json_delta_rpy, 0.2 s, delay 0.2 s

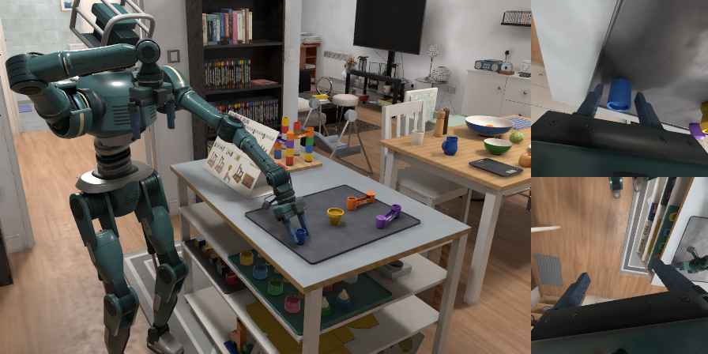R 443 -187 431, 0 0 -100, 0 100 0, 110. L 712 163 34, 49 -4 -87, 10 99 1, 56. Base. Camera 1402 -973 779, -55 75 -38, 80 60 1

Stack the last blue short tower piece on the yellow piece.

{"left": {"grip": 0.22}}
